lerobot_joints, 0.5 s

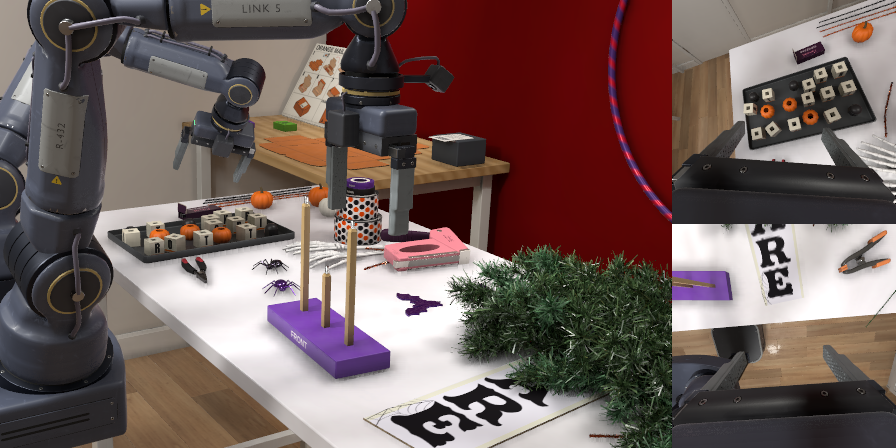R joints -3 1 -36 75 -16 93 -36, 321 -500 303, 0 0 -100, 0 -100 0, 110. L joints 9 36 30 84 -66 96 104, 502 296 173, -6 58 -81, 93 -26 -25, 110. Torso joints 504. Base. Camera -254 -1316 571, 53 80 -27, 84 -54 3
{"right_j1.pos": -2.6, "right_j2.pos": 1.2, "right_j3.pos": -36.3, "right_j4.pos": 74.9, "right_j5.pos": -15.9, "right_j6.pos": 92.7, "right_j7.pos": -35.9, "right_grip.pos": 100, "left_j1.pos": 8.6, "left_j2.pos": 36.0, "left_j3.pos": 29.7, "left_j4.pos": 84.4, "left_j5.pos": -65.5, "left_j6.pos": 96.4, "left_j7.pos": 103.8, "left_grip.pos": 100, "t1.pos": 503.5, "forward.pos": 0.0, "left.pos": 0.0, "turn_left.pos": 0.0}

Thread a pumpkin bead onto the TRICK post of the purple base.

{"right_j1.pos": -2.6, "right_j2.pos": 1.1, "right_j3.pos": -36.3, "right_j4.pos": 74.9, "right_j5.pos": -16.0, "right_j6.pos": 92.7, "right_j7.pos": -35.9, "right_grip.pos": 100, "left_j1.pos": 13.3, "left_j2.pos": 44.6, "left_j3.pos": 36.7, "left_j4.pos": 81.7, "left_j5.pos": -77.5, "left_j6.pos": 98.9, "left_j7.pos": 127.2, "left_grip.pos": 100, "t1.pos": 503.5, "forward.pos": 0.0, "left.pos": 0.0, "turn_left.pos": 0.0}
